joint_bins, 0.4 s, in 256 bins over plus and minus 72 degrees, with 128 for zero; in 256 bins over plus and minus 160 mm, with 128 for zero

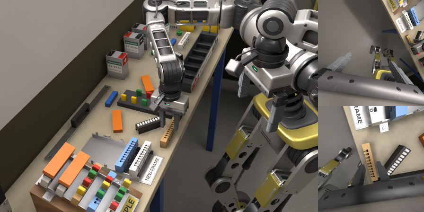R joints 90 27 -100 111 -94 80 34, 371 -59 907, 0 0 -100, 77 -64 0, 34. L joints -4 128 40 112 -42 100 -138, 298 272 1221, 0 0 -100, 0 -100 0, 110. Torso joints 418. Base. Camera 688 782 1735, -24 -73 -64, -95 32 0

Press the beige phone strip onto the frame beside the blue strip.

123 127 124 126 122 124 128 80 128 128 128 128 128 128 128 255 128 128 128 128
